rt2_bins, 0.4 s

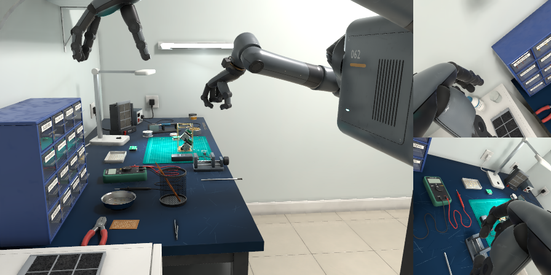R 342 -522 267, 0 0 -100, 63 -78 0, 15, tips 17 23 108, 26 65 108, 6 43 75, -13 40 66. L 598 -102 446, 0 0 -100, -100 0 0, 96, tips 17 13 122, 29 -106 123, 6 -107 125, -18 -107 121. Camera 491 606 454, -10 -97 -24, -100 10 1

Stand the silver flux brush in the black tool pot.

0 117 115 74 127 128 70 255 129 138 124 127 118 123 128 128 125 128 128 126 128 128 128 128 128 128 0 128 128 128 128 128 128 128 128 128 128 128 128
